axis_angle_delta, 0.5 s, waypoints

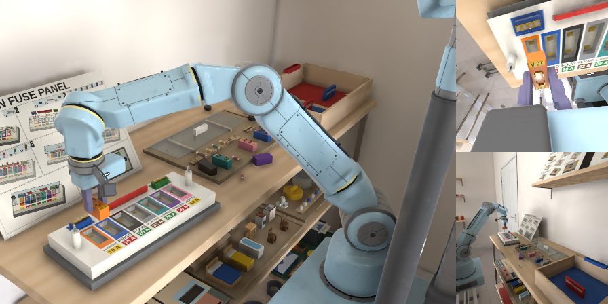R 501 411 131, 1 0 -100, -6 -100 0, 23. Base. Camera -158 892 677, 50 -73 -47, -81 -59 5

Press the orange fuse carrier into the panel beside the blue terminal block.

position: 0.1 1.0 -4.6; rotation: 0.99 -0.09 0.10 0.3; gripper: 0.0
base: 0.0 0.0 0.0
